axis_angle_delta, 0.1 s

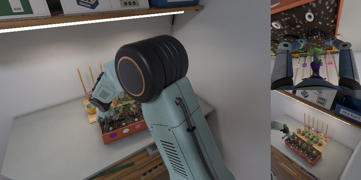R 547 78 981, 35 -11 -93, 71 68 18, 47, tips 0 -34 147, 30 17 147, -22 13 144. Base. Camera 45 169 1574, 68 -37 -63, -48 -88 0

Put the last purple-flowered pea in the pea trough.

position: 0.0 0.0 -0.5; rotation: 0.78 -0.62 0.09 0.1; gripper: 3.2; thumb: 0.0 0.6 -0.1; index: -0.5 -0.7 -0.2; middle: 0.0 0.0 0.0
